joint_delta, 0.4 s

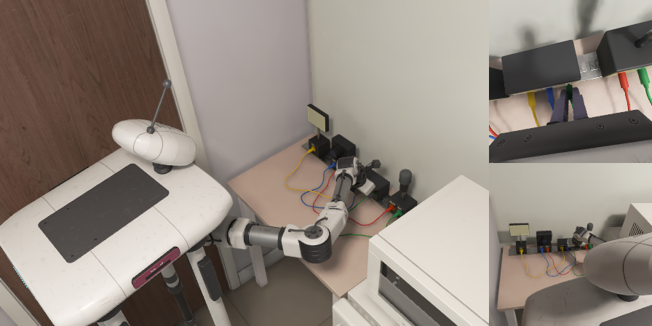R joints 71 96 -94 100 77 -65 42, 818 -199 52, 43 -8 -90, -15 -99 2, 10. Torso joints 506. Base. Camera -215 -918 1378, 43 61 -67, 73 -67 -14

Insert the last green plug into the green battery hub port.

R494497499490493505497490 B500500500
